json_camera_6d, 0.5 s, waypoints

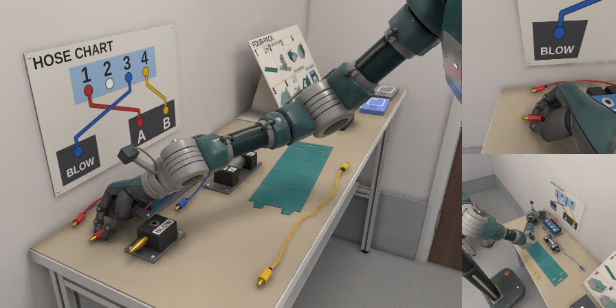R -249 149 795, -46 89 0, -63 -33 71, 0, tips 16 35 125, 20 57 126, 6 43 69, -10 40 61, -21 40 55. Base. Camera 488, 0 -90 -43
{"arm": {"position": [-0.249, 0.149, 0.795], "rotation": [-0.626, -0.327, -0.708, -0.627, -0.329, 0.706], "gripper": 0.000, "thumb": [0.016, 0.035, 0.125], "index": [0.020, 0.057, 0.126], "middle": [0.006, 0.043, 0.069], "ring": [-0.010, 0.040, 0.061], "little": [-0.021, 0.040, 0.055]}, "base": [0.000, 0.000, 0.000]}

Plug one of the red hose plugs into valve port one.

{"arm": {"position": [-0.249, 0.145, 0.794], "rotation": [-0.628, -0.325, -0.707, -0.626, -0.330, 0.707], "gripper": 0.000, "thumb": [0.018, 0.058, 0.116], "index": [0.020, 0.037, 0.116], "middle": [0.006, 0.043, 0.063], "ring": [-0.010, 0.041, 0.057], "little": [-0.021, 0.041, 0.051]}, "base": [0.000, 0.000, 0.000]}
